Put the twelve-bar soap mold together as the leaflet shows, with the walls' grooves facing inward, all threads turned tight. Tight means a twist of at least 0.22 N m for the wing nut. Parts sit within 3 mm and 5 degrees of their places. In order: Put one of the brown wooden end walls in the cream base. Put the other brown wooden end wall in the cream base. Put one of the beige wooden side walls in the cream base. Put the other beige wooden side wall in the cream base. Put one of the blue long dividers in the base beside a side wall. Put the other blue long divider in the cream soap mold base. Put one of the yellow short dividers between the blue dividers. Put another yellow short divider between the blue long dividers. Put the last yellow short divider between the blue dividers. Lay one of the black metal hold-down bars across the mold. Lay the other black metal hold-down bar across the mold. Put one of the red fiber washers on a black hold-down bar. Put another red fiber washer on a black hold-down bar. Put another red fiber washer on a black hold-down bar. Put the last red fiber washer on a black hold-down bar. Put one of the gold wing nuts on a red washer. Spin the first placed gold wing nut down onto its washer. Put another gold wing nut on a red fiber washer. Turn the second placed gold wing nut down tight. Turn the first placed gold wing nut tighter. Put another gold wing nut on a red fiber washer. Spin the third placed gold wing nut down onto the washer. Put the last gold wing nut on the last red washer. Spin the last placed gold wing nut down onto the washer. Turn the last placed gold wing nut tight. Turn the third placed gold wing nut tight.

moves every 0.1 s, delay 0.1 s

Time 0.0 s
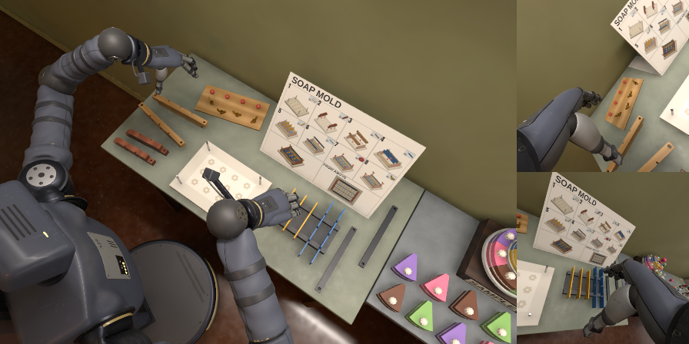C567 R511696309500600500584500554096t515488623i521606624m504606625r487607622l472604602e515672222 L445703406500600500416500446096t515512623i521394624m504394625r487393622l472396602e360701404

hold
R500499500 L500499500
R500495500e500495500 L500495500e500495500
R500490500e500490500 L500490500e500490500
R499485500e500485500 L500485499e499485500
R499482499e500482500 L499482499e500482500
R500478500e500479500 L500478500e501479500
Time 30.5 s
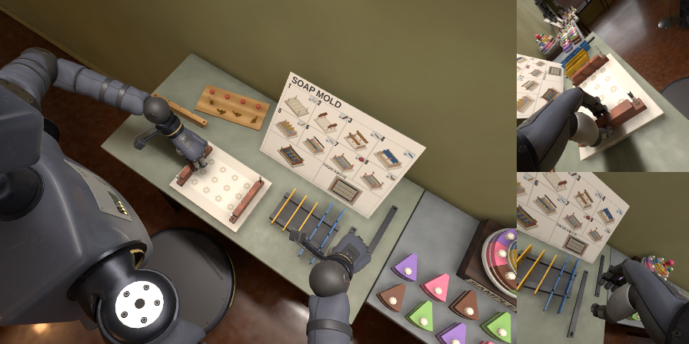C567 R555713288500600500574500568036t515521625i521573625m504572625r488573622l473575609e524636196 L453750363501600498418502558013t515468625i524440626m507441626r489457556l478458551e362679399

hold
Lt500485495i499507497m499508496
L500500500t500493498i500503499m500503499
Lt500501500i500499500m500499500
Lt500502500i500498500m500498500
L500499500t500503500i500497500m500497500
L500497500t500504500i500496500m500496500
L500492500t500509500i500490500m500490500r500501504l501501503
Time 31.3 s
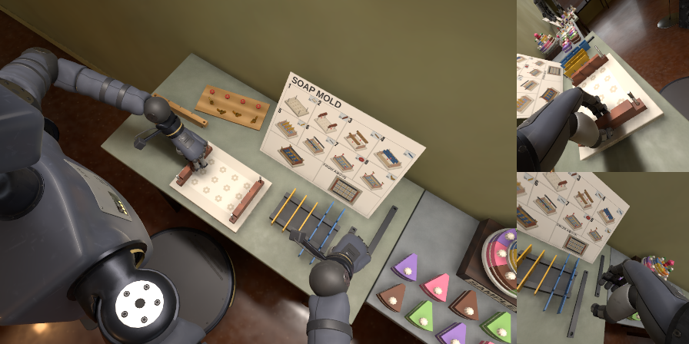C567 R555713288500600500574500568036t515521625i521573625m504572625r488573622l473575609e524636196 L453750363500600498418501558019t515471625i524438625m507438626r489457556l478458551e362679399

L500485501t500512500i500486500m500485500
L499476504500502500500r500502507l501502506
L497471508500506500500l500501503
L493474519501516500500r500500504
L489481531501526500500r500500502l500500502
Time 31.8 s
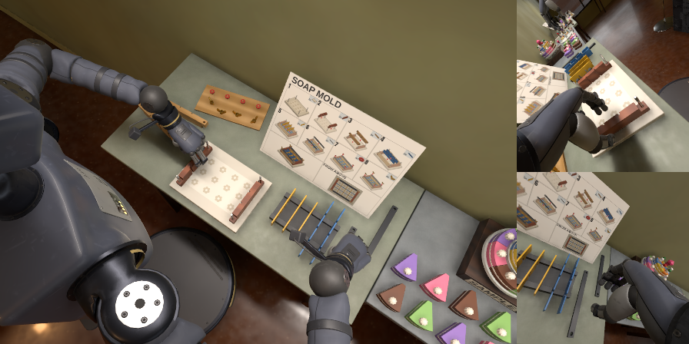C567 R555713288500600500574500568036t515521625i521573625m504572625r488573622l473575609e524636196 L452739365500600498422501563046t515483625i524423626m507422626r490459563l478460556e361675402

L487489540500532500500r500500502
L485495545500535500500
L484499547500536500500r500500502l501500502
L483502548500536500500
L483505548500535500500r500501501
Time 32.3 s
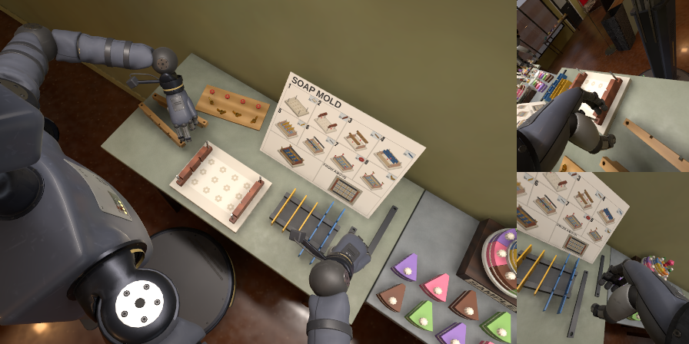C567 R555713288500600500574500568036t515521625i521573625m504572625r488573622l473575609e524636196 L444735388500600499472501596047t515484625i524423626m507422626r490459565l478461558e365667407

L483508547501535501500
L483512546501535501500
L485514543501534501500
L487516535501530501500
L490517527501524501500e520501501
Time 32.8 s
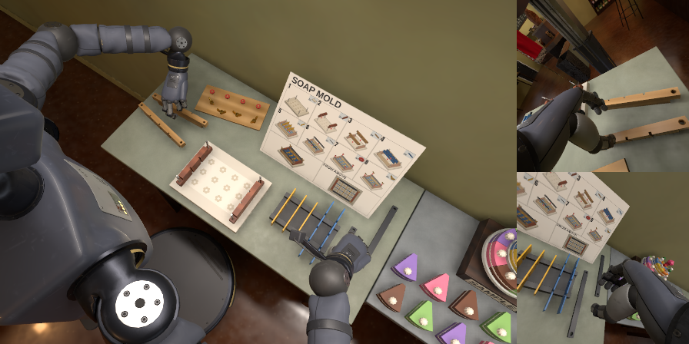C567 R555713288500600500574500568036t515521625i521573625m504572625r488573622l473575609e524636196 L435741413501600499538501593047t515484625i524423626m507422626r490460566l479461559e379668410

L494516516501515500500e514501501
L497512508501507500500
L498508502
L499503501
hold
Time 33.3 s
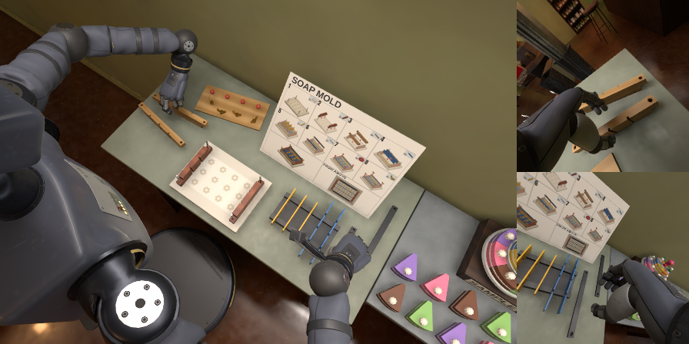C567 R555713288500600500574500568036t515521625i521573625m504572625r488573622l473575609e524636196 L433746417501600499551500586047t515484625i524423626m507422626r490460566l479461559e383669410

hold
L500502500t500494500i500505500m500506500
L500506500
L500512500i500505500m500506500
L500516500t500495500i500506500m500506500
L500516499t500495500i500506500m500506500
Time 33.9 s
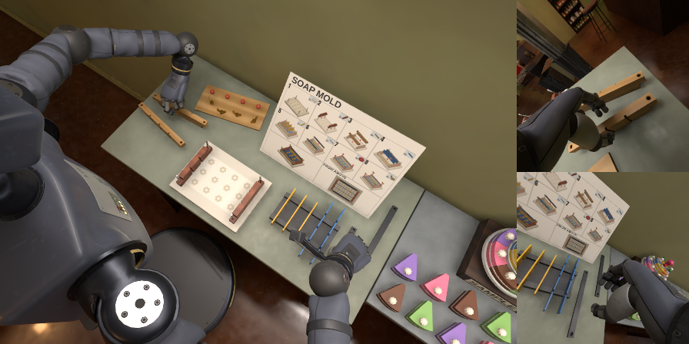C567 R555713288500600500574500568036t515521625i521573625m504572625r488573622l473575609e524636196 L433750417501600499550500586035t515478625i524428626m507428626r490460566l479461559e384670409

L500515500501500501500t500495500i500506500m500506500
L500511500t500495500i500506500m500506500
L500507500t500495500i500506500m500506500
Lt500495500i500506500m500506500
Lt500495500i500506500m500506500
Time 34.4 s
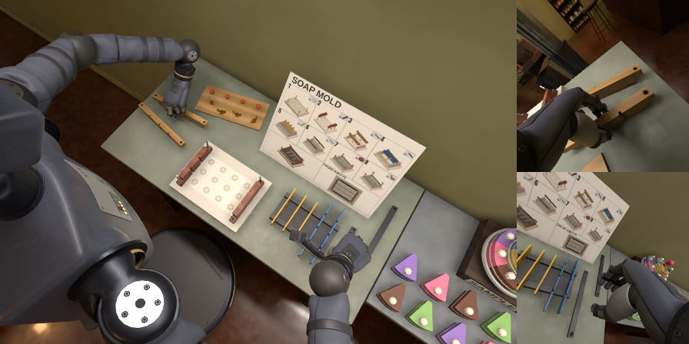C567 R555713288500600500574500568036t515521625i521573625m504572625r488573622l473575609e524636196 L434756417500600500550500586019t515471625i524437626m507437626r490460566l479461559e387673408

Lt500494500i500506500m500507500
Lt500495498i499502499m500503498
Lt501487496i498505498m499505497r500499498l500500499
Lt502479492i498508496m499508495r500500497l501500497
Lt502478492i498510496m499510495
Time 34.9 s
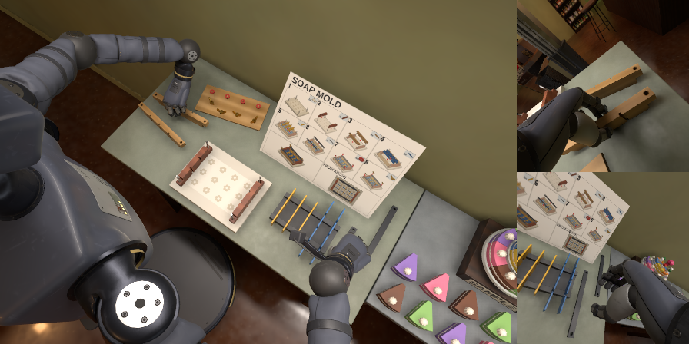C567 R555713288500600500574500568036t515521625i521573625m504572625r488573622l473575609e524636196 L433756417500600500550500586014t515469624i523440626m506440626r490460565l479461558e387673408

Li498511496m499511495r500500497
Lr500500497l501500498
Ll500500498
L500498500r500500497l500500498
L500493500l500500498
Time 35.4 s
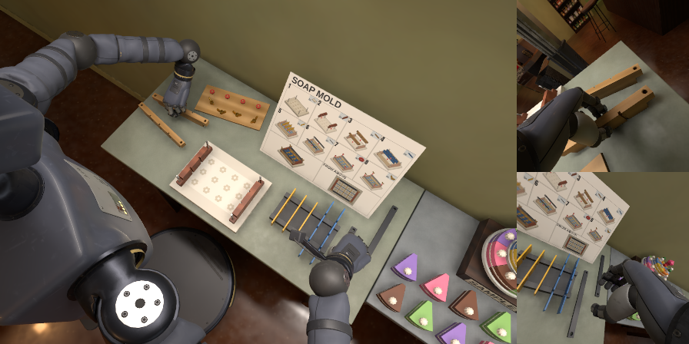C567 R555713288500600500574500568036t515521625i521573625m504572625r488573622l473575609e524636196 L434755417500600500550500586013t515468624i523440625m506441626r490460561l479460555e387673408

L500484499
L501471495i499511496r500499497l500499498
L504459489
L508451478
L511450466r500499499l500499499e490484506
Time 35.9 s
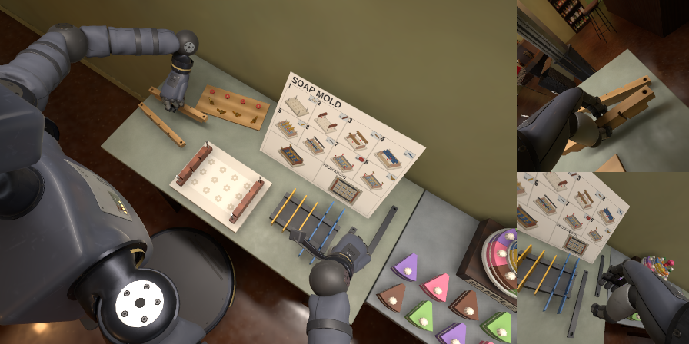C567 R555713288500600500574500568036t515521625i521573625m504572625r488573622l473575609e524636196 L435741414500600501550500586013t515468624i524440625m506441626r490459557l478460552e382669410

L515455457e497488505
L517462451500501500500
L518469446t501480493r500499499l500499499
L519475443499501500500
L520481441499501500500
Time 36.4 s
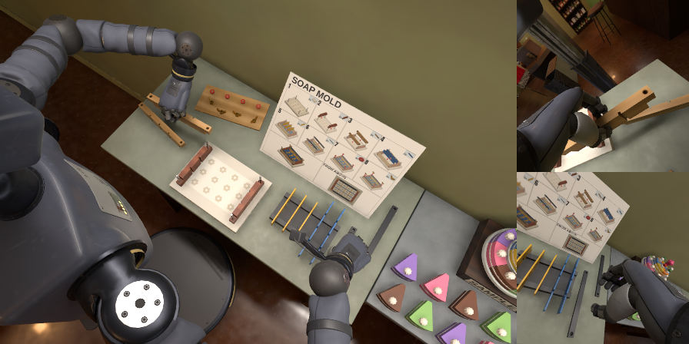C567 R555713288500600500574500568036t515521625i521573625m504572625r488573622l473575609e524636196 L443721389500600501552499586013t515468624i524441625m506441626r490458556l478458551e382665412

L521486440499502500500
L521492439e536511492
L521497439500502500500
L520504439500502500500
L520511440499502500500
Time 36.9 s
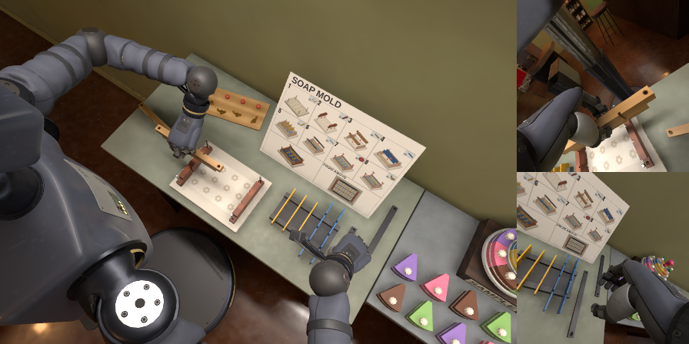C567 R555713288500600500574500568036t515521625i521573625m504572625r488573622l473575609e524636196 L455716357500600501555499584013t515468624i524441625m506441626r490458556l478458551e399670408

L518520447
L514529456499501499500
L508534472500501499500
L504534487500501500500
L501526497
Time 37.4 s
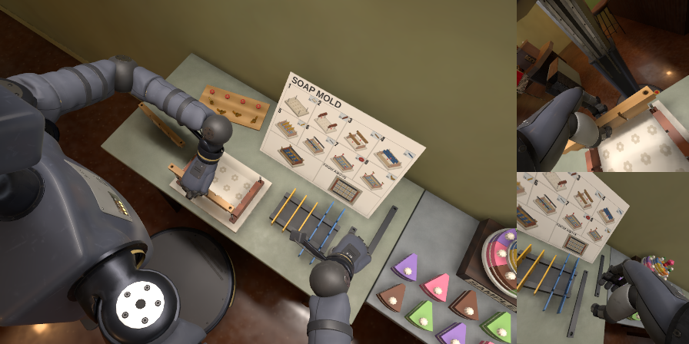C567 R555713288500600500574500568036t515521625i521573625m504572625r488573622l473575609e524636197 L462729335499600501557499582013t514468624i524441625m506441626r490458556l478458551e415682396

L499517500
L500508501
hold
hold
hold
hold
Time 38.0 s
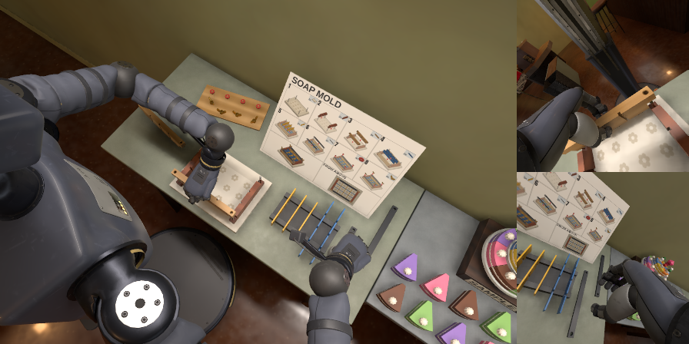C567 R555713288500600500574500568036t515521625i521573625m504572625r488573622l473575609e524636197 L463736334499600501557500582013t514468624i524441625m506441626r490458556l478458551e415685394

L499501501500500499500
L499502500
L498504500499500498500
L499505500
L499504500
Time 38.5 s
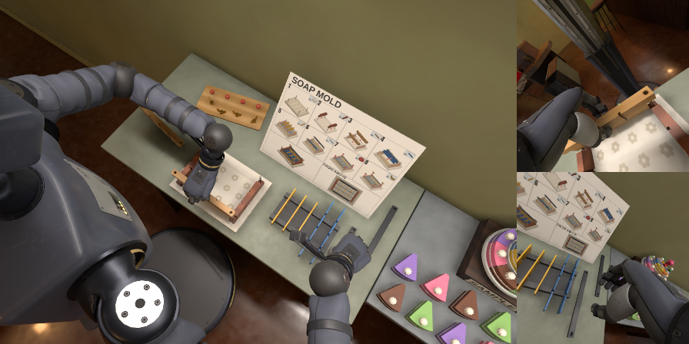C567 R555713288500600500574500568036t515521625i521573625m504572625r488573622l473575609e524636196 L462737334501600500557499582013t514468624i524441625m506441626r490458556l478458551e414685394

L501503499
L500502500
L499501501
L498501500
L498501498
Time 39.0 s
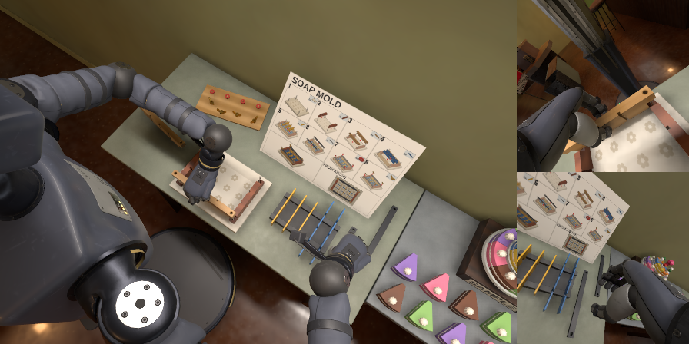C567 R555713288500600500574500568036t515521625i521573625m504572625r488573622l473575609e524636196 L462739334501600500557499582013t514468624i524441625m506441626r490458556l478458551e413685394

L499502498
L500503500
L500505501
L500506501
L500505500
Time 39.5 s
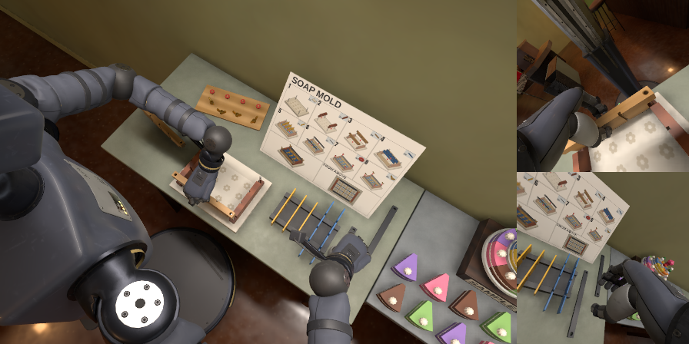C567 R555713288500600500574500568036t515521625i521573625m504572625r488573622l473575609e524636196 L462741334501600500557499582013t514468624i524441625m506441626r490458556l478458551e413686393

L500505500
L501504500
L501503500
hold
L499501501
